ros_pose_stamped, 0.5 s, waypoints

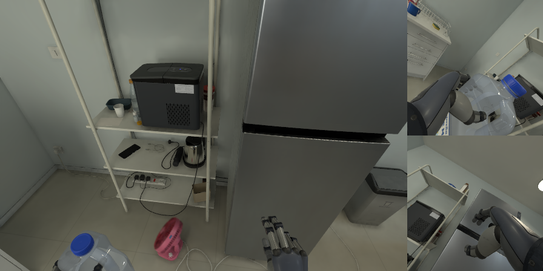R 396 -160 1129, 96 9 -26, 26 2 97, 58, tips 15 10 124, 24 83 126, 6 84 125, -10 40 66, -22 39 59. L 347 289 1099, 95 -25 -18, -25 -97 0, 61, tips 14 -5 124, 20 -82 125, 3 -82 125, -13 -83 122, -28 -82 109. Base. Head 0 37. Camera 139 2 1636, 80 0 -60, 0 -100 0
right_pose: {position: {x: 0.3959, y: -0.1599, z: 1.1291}, orientation: {x: 0.536, y: 0.586, z: 0.449, w: 0.410}}
right_gripper: {position: 0.0581}
right_thumb: {thumb_x: 0.0146, thumb_y: 0.0102, thumb_z: 0.1241}
right_index: {index_x: 0.0237, index_y: 0.0830, index_z: 0.1255}
right_middle: {middle_x: 0.0061, middle_y: 0.0836, middle_z: 0.1251}
right_ring: {ring_x: -0.0103, ring_y: 0.0402, ring_z: 0.0657}
right_little: {little_x: -0.0215, little_y: 0.0394, little_z: 0.0594}
left_pose: {position: {x: 0.3473, y: 0.2885, z: 1.0993}, orientation: {x: 0.761, y: -0.095, z: 0.636, w: 0.083}}
left_gripper: {position: 0.0612}
left_thumb: {thumb_x: 0.0140, thumb_y: -0.0055, thumb_z: 0.1242}
left_index: {index_x: 0.0203, index_y: -0.0815, index_z: 0.1254}
left_middle: {middle_x: 0.0033, middle_y: -0.0818, middle_z: 0.1253}
left_ring: {ring_x: -0.0132, ring_y: -0.0831, ring_z: 0.1218}
left_little: {little_x: -0.0278, little_y: -0.0820, little_z: 0.1090}
base: {forward: 0.0000, left: 0.0000, turn_left: 0.000}
head: {pan: 0.001, tilt: 0.647}

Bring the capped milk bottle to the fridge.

right_pose: {position: {x: 0.3946, y: -0.1609, z: 1.1296}, orientation: {x: 0.536, y: 0.585, z: 0.449, w: 0.410}}
right_thumb: {thumb_x: 0.0148, thumb_y: 0.0099, thumb_z: 0.1239}
right_index: {index_x: 0.0242, index_y: 0.0830, index_z: 0.1253}
right_middle: {middle_x: 0.0062, middle_y: 0.0839, middle_z: 0.1251}
right_ring: {ring_x: -0.0104, ring_y: 0.0404, ring_z: 0.0657}
right_little: {little_x: -0.0211, little_y: 0.0394, little_z: 0.0594}
left_pose: {position: {x: 0.3453, y: 0.2873, z: 1.1019}, orientation: {x: 0.761, y: -0.093, z: 0.636, w: 0.086}}
left_gripper: {position: 0.0467}
left_thumb: {thumb_x: 0.0223, thumb_y: -0.0545, thumb_z: 0.1122}
left_index: {index_x: 0.0204, index_y: -0.0556, index_z: 0.1198}
left_middle: {middle_x: 0.0040, middle_y: -0.0669, middle_z: 0.1222}
left_ring: {ring_x: -0.0124, ring_y: -0.0759, ring_z: 0.1207}
left_little: {little_x: -0.0277, little_y: -0.0785, little_z: 0.1093}
base: {forward: 0.0600, left: -0.0079, turn_left: -0.269}
